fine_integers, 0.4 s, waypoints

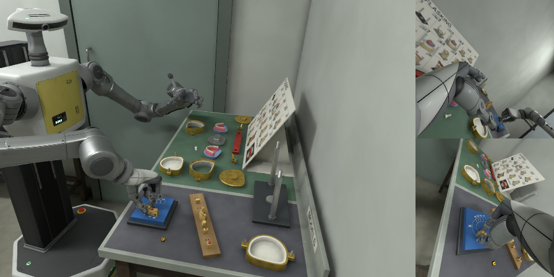R 642 -319 43, 18 -5 -98, 41 91 3, 2, tips 16 37 134, 17 61 136, 7 49 68, -11 47 60. L 570 162 193, 3 -100 -2, -99 -2 -17, 104, tips 9 10 133, 25 -112 135, 7 -113 135, -11 -113 131. Camera 952 -893 587, -22 87 -45, 96 27 4
64174,-31860,4342,6307,28883,-187,193,1632,3687,13383,1749,6075,13563,673,4926,6796,-1065,4697,5995,57023,16158,19340,11575,-13380,13431,10370,877,987,13311,2492,-11248,13484,652,-11252,13532,-1135,-11322,13129

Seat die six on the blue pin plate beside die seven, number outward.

64128,-31847,4296,6245,28916,-216,501,1609,3461,13419,1735,6302,13600,666,4836,6845,-1063,4700,5988,57053,16140,19327,11568,-13383,13441,10370,878,986,13311,2492,-11248,13484,652,-11251,13532,-1136,-11322,13129
